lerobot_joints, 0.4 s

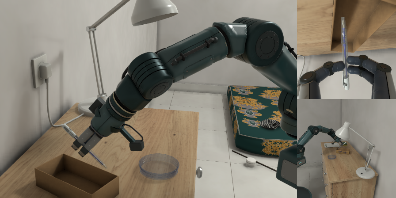R joints -53 -23 41 71 -38 42 -28, 357 595 102, 52 39 -76, -60 80 0, 2, tips 0 -10 107, 10 7 108, -10 7 108. Torso joints 472. Camera -256 875 450, 76 -56 -34, -59 -81 2
{"j1.pos": -53.0, "j2.pos": -23.4, "j3.pos": 40.5, "j4.pos": 70.6, "j5.pos": -38.3, "j6.pos": 42.1, "j7.pos": -27.6, "grip.pos": 2, "thumb_x.pos": 0.0, "thumb_y.pos": -9.7, "thumb_z.pos": 107.0, "index_x.pos": 9.7, "index_y.pos": 7.1, "index_z.pos": 108.2, "middle_x.pos": -9.7, "middle_y.pos": 7.1, "middle_z.pos": 108.3, "t1.pos": 472.3}

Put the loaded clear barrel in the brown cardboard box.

{"j1.pos": -53.0, "j2.pos": -24.1, "j3.pos": 41.0, "j4.pos": 70.6, "j5.pos": -39.1, "j6.pos": 39.8, "j7.pos": -28.6, "grip.pos": 0, "thumb_x.pos": 0.0, "thumb_y.pos": 0.8, "thumb_z.pos": 99.6, "index_x.pos": 9.7, "index_y.pos": -1.6, "index_z.pos": 103.0, "middle_x.pos": -9.7, "middle_y.pos": -1.7, "middle_z.pos": 103.1, "t1.pos": 472.3}
